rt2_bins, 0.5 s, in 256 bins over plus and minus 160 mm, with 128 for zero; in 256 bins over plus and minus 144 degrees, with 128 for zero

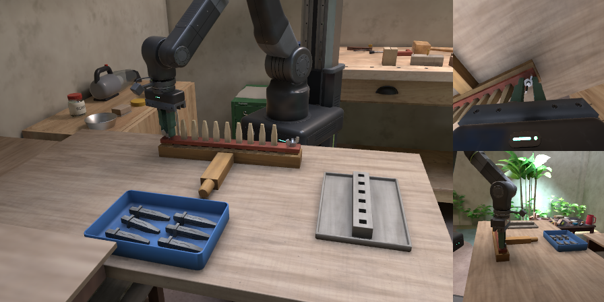R 503 -116 70, 0 0 -100, 9 -100 0, 17. Base. Camera 1161 692 469, -68 -61 -41, -65 76 -4

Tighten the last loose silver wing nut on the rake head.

0 128 128 128 128 128 128 172 128 128 128
